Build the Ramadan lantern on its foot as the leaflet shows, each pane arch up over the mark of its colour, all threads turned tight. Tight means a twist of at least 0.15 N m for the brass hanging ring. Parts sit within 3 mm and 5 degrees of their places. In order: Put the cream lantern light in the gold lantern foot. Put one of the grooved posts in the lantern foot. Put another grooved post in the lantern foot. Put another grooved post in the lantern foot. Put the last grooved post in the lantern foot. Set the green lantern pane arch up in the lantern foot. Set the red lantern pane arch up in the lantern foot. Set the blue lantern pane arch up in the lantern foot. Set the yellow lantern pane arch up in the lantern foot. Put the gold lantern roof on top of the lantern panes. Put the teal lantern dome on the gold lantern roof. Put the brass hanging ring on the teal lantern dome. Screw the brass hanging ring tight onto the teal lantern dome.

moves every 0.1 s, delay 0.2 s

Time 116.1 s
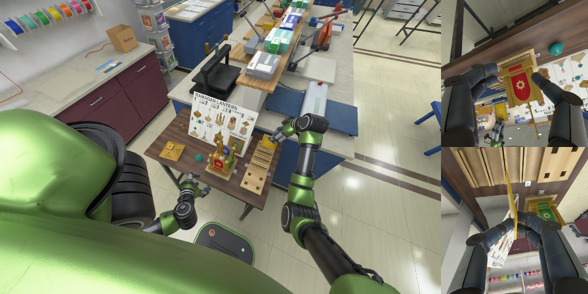C556 R567657367453588511461491408000t500493644i512506646m488506647e567642268 L477682317533577555440472575055t500537645i512464647m488464646e392627238

R500472499e500472501 L501472499e501473499
R500473499e500472500 L501472499e501473500
R500473499e500472499 L500473499e501472500
R500477498e499473498 L500477499e501473500
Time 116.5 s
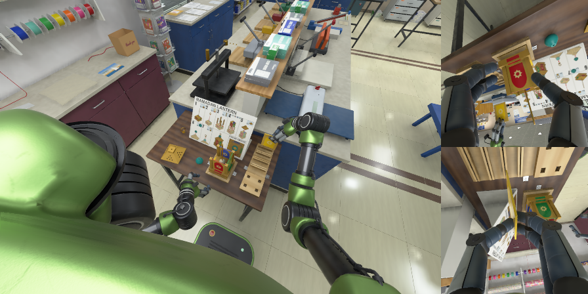C556 R567656367453588511461491408000t500493644i512506646m488506647e568642269 L477681317533577555440472575055t500537645i512464647m488464646e392627238

R500485498e499481498 Le502481500
hold
hold
hold
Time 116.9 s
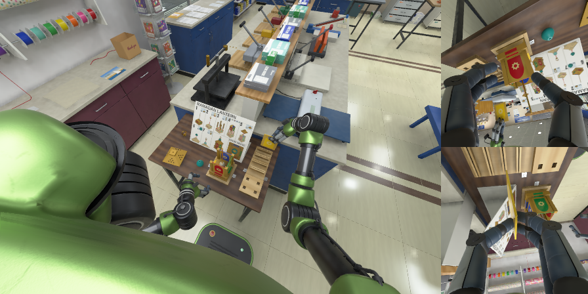C556 R567657367453588511461491408000t500493644i512506646m488506647e568642268 L477682317533577555440472575055t500537645i512464647m488464646e392627238

L500498499
B500503500
B500509500
R500498499 B500517500
B500526500
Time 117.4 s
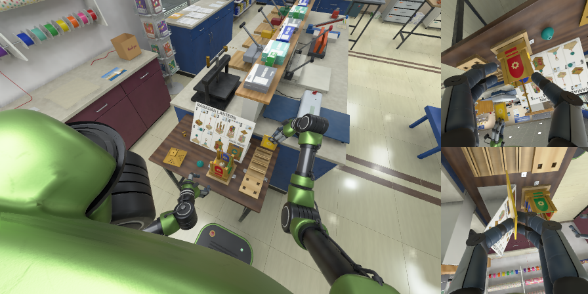C556 R567658367453588511461491408000t500493644i512506646m488506647e567642268 L477683317533577555440472575055t500537645i512464647m488464646e392627238

R496499501500500499500 L497500500 B500534500
R496499501 B500541501
B501547501
B501552501
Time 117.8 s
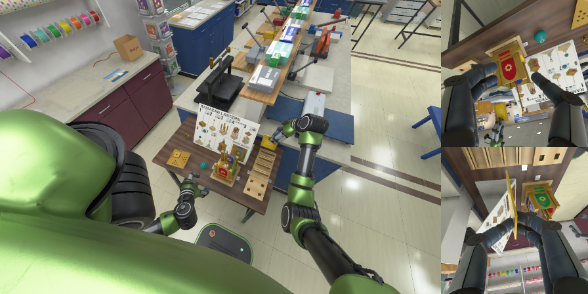C556 R567657367453588511461491408000t500493644i512506646m488506647e564642270 L476683317533577555440472575055t500537645i512464647m488464646e389627239

B501557500
Rt500523487i500481490m500478488 B500561501
B500565501
B500567501
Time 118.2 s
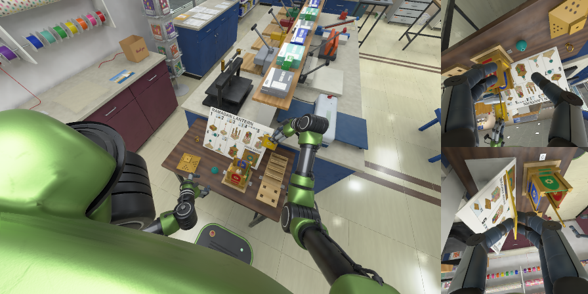C556 R567657367454588511461491408000t500493644i512506646m488506647e567642268 L477683317533577555440472575055t500537645i512464647m488464646e392627238

B501569501
B501569501
B500568501
B500565500
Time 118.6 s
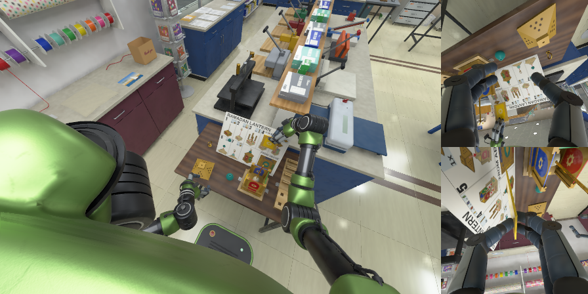C556 R568657367454588511461491408000t500493644i512506646m488506647e567642268 L477683317533577555440472575055t500537645i512464647m488464646e392627239

B500562500
B501559501
B500555501
B500549501
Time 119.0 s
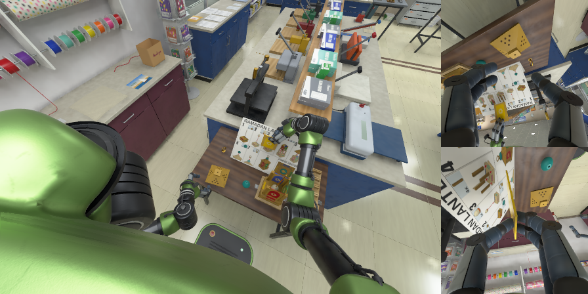C556 R568657367454588511461491408000t500493644i512506646m488506647e568642268 L477683317533577555440472575055t500537645i512464647m488464646e393627238

B500542500
B501536500
B500528500
B500520501
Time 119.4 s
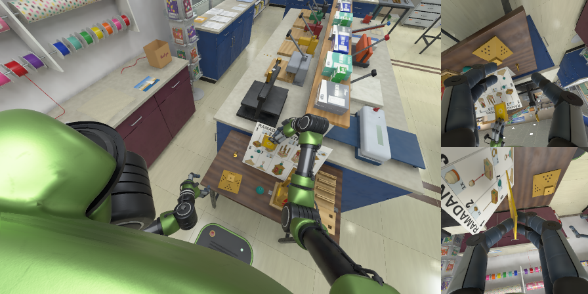C556 R568657366454588511461491408000t500493644i512506646m488506647e569642267 L478683317533577555440472575055t500537645i512464647m488464646e393627238

B500512500
hold
hold
hold
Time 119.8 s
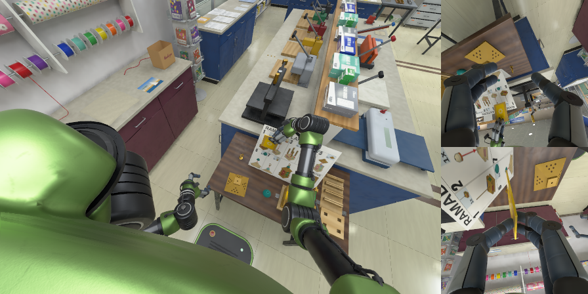C556 R568657366454588511461491408000t500493644i512506646m488506647e569642267 L478683317533577555440472575055t500537645i512464647m488464646e393627239

hold
hold
hold
hold
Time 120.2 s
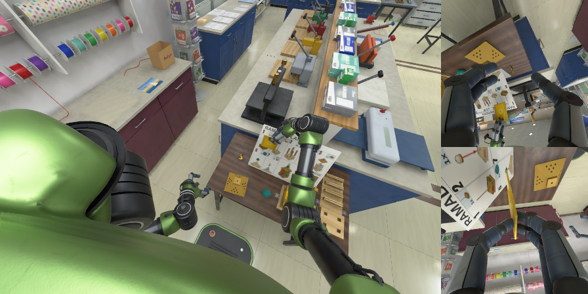C556 R567657367453588511461491408000t500493644i512506646m488506647e567642268 L477683317533577555440472575055t500537645i512464647m488464646e392627239

hold
hold
R503499494500503500500 L506498500498502501500t500501500i500499500m500499500
R505500488500507500500 L511498502496506502500
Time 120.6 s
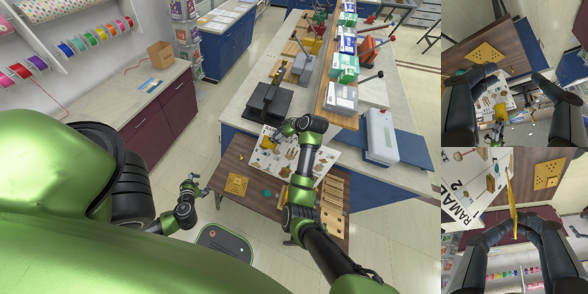C556 R568657367454588511461491408000t500493644i512506646m488506647e568642268 L477683317533577555440472575055t500537645i512464647m488464646e393627238

R508500480500513500500 L520499505494510504500
R512500474500518500500 L527501508492514506500
R514500469500522500500 L533503510491516508500
R515501467500523500500 L536506512490518509500
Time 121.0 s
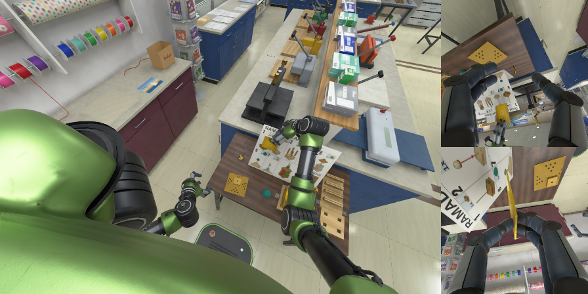C556 R569658364454588514456491411000t500493644i512506646m488506647e567644265 L480683317534579550444474579056t500537645i512464646m488464646e397629233

R515501466500524500500 L537508512490519510500
R514501467500524500500 L536510512490519510500
R514500467500524500500 L535512512491519511500
R514501466500524500500 L535513511491519511500
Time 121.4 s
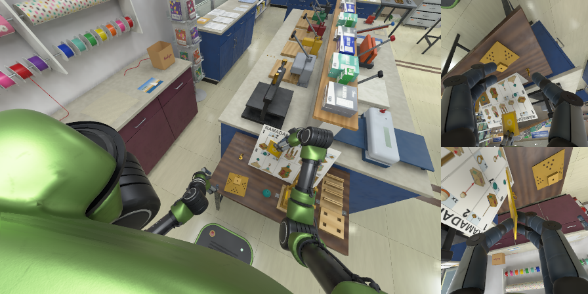C556 R573658355459588525435491425000t500493644i512506646m488506647e565649255 L491685321534587535462478590057t500537645i512464646m488464646e412639231

R514501466500524500500 L535514511492519512500
R515501466500524500500t500522488m500477487 L536515510492519512500
R514501466500524500500 L535515510493519512500
R514501466499524500500 L535517510493519513500
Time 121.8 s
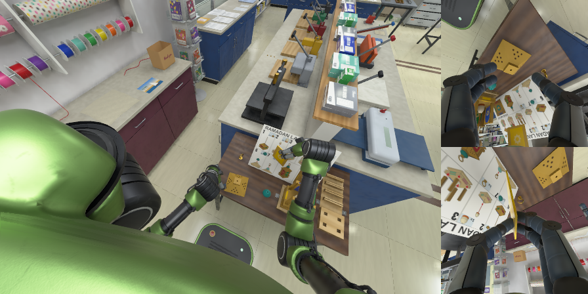C556 R579658343468588536415491448000t500493644i512506646m488506647e561654242 L503690325527595518487485598057t500537645i512464646m488464646e428650243

R514502467499524500500 L534517510494518513500
R514502467499524500500 L534519510495518513500
R514503467500524500500 L531519509496517513500
R514503467500524500500 L528519508497516512500
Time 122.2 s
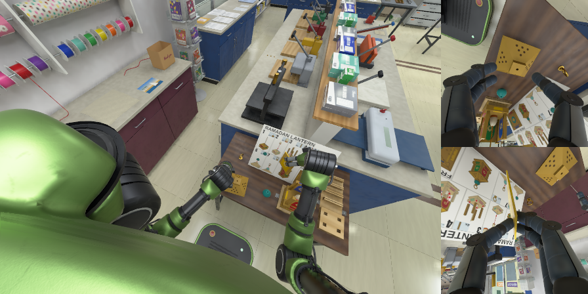C556 R583659334478588543405491469000t500492644i512506646m488506646e559656235 L513695328517598507507492599057t500537645i512464646m488464646e437654251

R514503467500524500500 L521516505498513510500
R513504467500524500500 L515513503499510507500
R513505468500524499500 L508508502499506504500
R513506468499524499500
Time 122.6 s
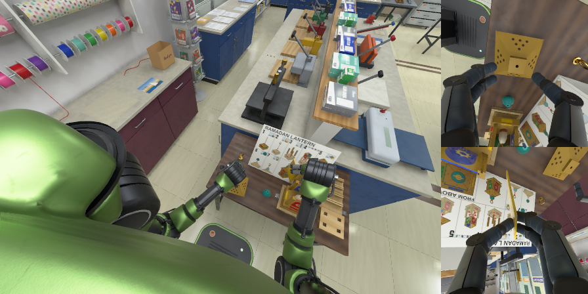C556 R588660324489588547401490496000t500492644i512506646m488506646e557657227 L522701331503600501526498597057t500537645i512464646m488464646e448657261

R512507470499523500500
R511509473499522500500
R509508478500518500500 L499499499
R506507484500513500500
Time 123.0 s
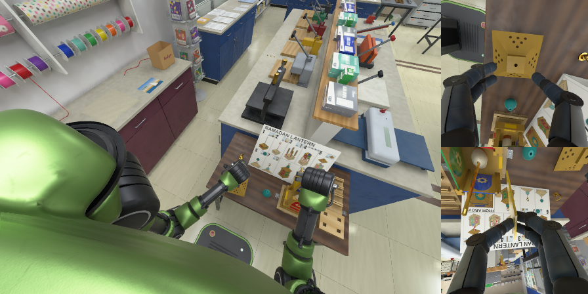C556 R593662314503588548403491522000t500492644i512506646m488506646e555657220 L524704331500600500531500595057t500537645i512464646m488464646e451657263

R503504491
hold
R500501498499501500500
hold
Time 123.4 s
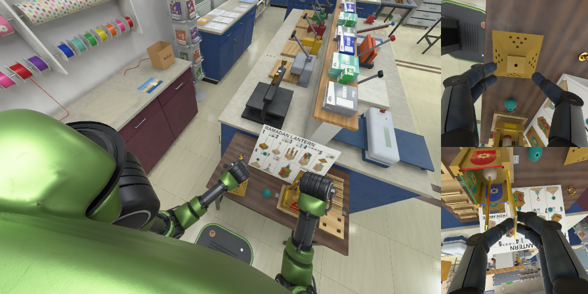C556 R595664308511588547408490538000t500492644i512506646m488506646e554657216 L524703331500600500531500595057t500537645i512464646m488464646e450657263

hold
hold
hold
R499499499
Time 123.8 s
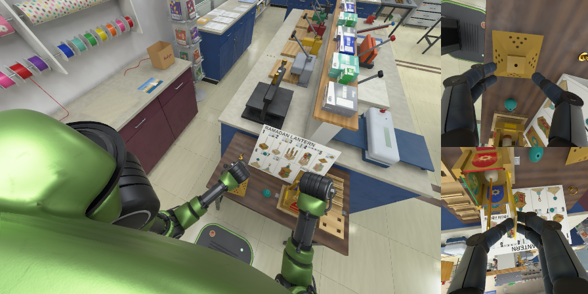C556 R596665308511588546409491539000t500492644i512506646m488506646e554657216 L524703331500600500531500595057t500537645i512464646m488464646e450657263

R498499500 L499500500
L498500500
R498499500
hold
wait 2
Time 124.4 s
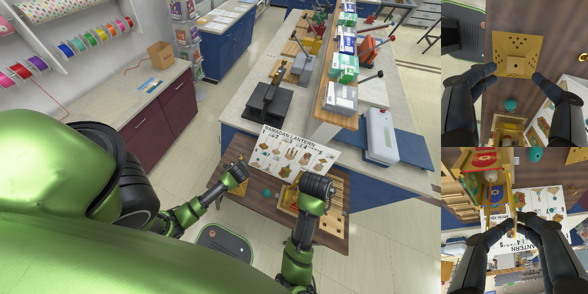C556 R595665308511588546409491539000t500492644i512506646m488506646e554657217 L524704332500600500531500595057t500537645i512464646m488464646e450657263

R501502500502500500500
R502504502504499500500
hold
R501502501
hold
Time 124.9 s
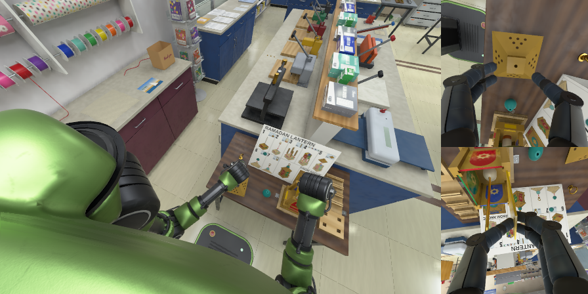C556 R596666308511587548408490539000t500492644i512506646m488506646e554657216 L524704332500600500531500595057t500537645i512464646m488464646e450657263

R499500499501500500500
R499500499
hold
hold
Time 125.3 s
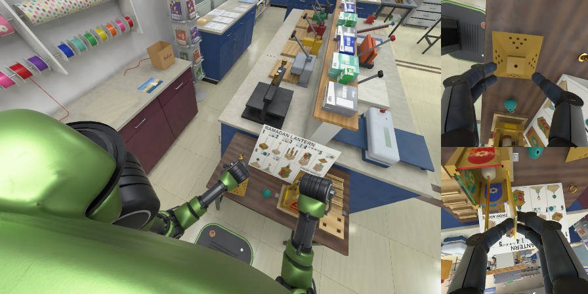C556 R596666309510586549408489538000t500492644i512506646m488506646e554657215 L524704332500600500531500595057t500537645i512464646m488464646e450657263

R500500499
R500502500499500500500
R500504500
R500505500
R500505499
